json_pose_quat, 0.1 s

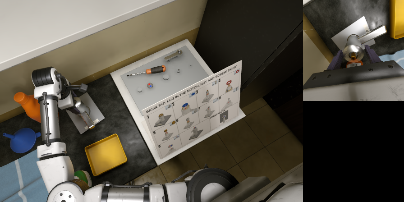R 761 252 122, 0 -3 -100, -99 16 0, 67. Base. Camera 339 104 871, 34 -17 -92, -48 -88 -1
{"arm": {"position": [0.761, 0.252, 0.122], "rotation": [0.008, 0.649, -0.760, 0.010], "gripper": 0.067}, "base": [0.000, 0.000, 0.000]}

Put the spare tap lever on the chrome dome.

{"arm": {"position": [0.761, 0.252, 0.142]}}
